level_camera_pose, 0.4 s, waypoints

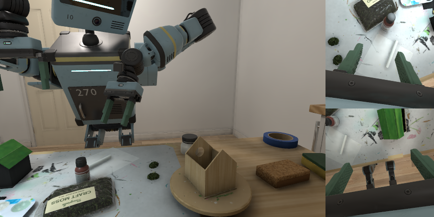R -384 26 479, 0 100 0, -99 0 -11, 110. L -147 137 504, -24 82 -51, -92 -2 39, 62. Camera 1030, -1 20 98, 100 3 0
R404507370500600500401500489110 L463534376476582449408498539062

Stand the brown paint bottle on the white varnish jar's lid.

L449554357469574441412501547062
